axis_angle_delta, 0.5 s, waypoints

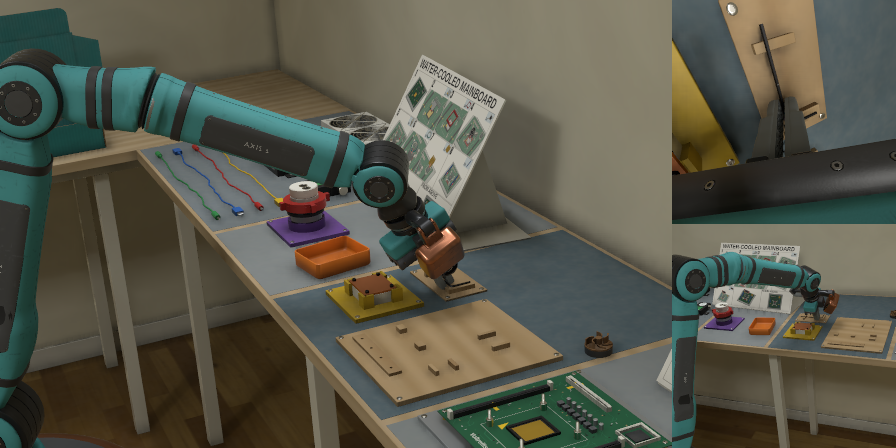R 666 491 13, 22 38 -90, 46 77 44, 4. Camera 1596 -920 763, -59 73 -35, 79 60 -8

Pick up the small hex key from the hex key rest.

position: 0.0 -0.3 2.4; rotation: -0.30 -0.17 0.94 2.4; gripper: 0.0
